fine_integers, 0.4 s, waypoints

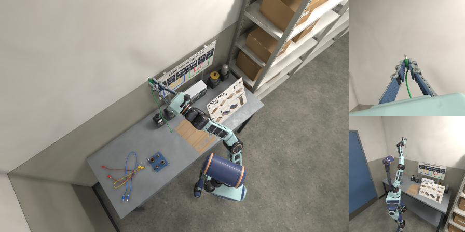R 220 556 1887, 35 90 26, 93 -36 1, 14. Base. Camera -232 266 2737, 35 16 -92, 29 -96 -6
22047,55559,188703,-12418,-8564,-16233,1442,0,0,0

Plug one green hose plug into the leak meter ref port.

22098,55486,188738,-12418,-8551,-16239,0,6558,-4799,32
